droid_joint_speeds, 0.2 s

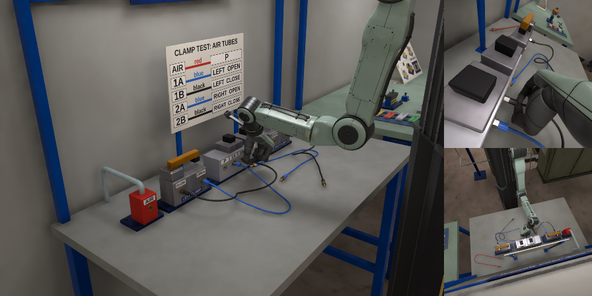R joints 29 4 94 -27 -94 103, 432 -291 47, 27 4 -96, -63 -75 -20, 0, tips 22 46 129, 25 65 130, 8 52 77, -14 50 69. Torso joints 829. Base. Camera 407 1104 689, 9 -92 -38, -100 -8 -2

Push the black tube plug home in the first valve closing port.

[0.01, 0.03, -0.04, 0.00, 0.01, 0.00, 1.00, 0.005, 0.006, -0.006, 0.005, -0.010, -0.005, 0.000, 0.007, -0.003, 0.000, 0.010, -0.004, 0.000, 0.000, 0.000, 0.00]
